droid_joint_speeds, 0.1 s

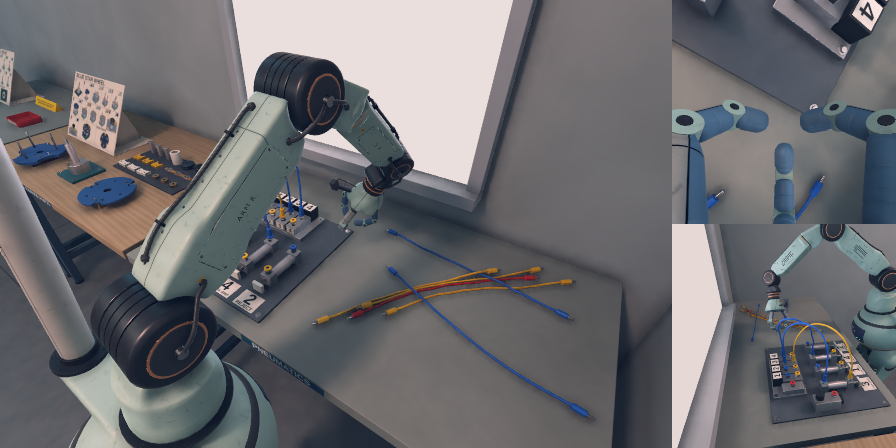R joints 6 40 88 35 55 -30, 550 61 99, -1 46 -89, 100 4 0, 31, tips 0 -23 133, 20 12 132, -20 12 133. Torso joints 303. Base. Camera -120 -369 693, 65 46 -60, 57 -82 -1

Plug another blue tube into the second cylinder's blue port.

[0.13, 0.01, 0.09, 0.18, -0.01, 0.45, 0.78, 0.000, 0.000, 0.000, 0.000, 0.000, 0.000, 0.000, 0.000, 0.000, 0.000, 0.000, 0.000, 0.00]
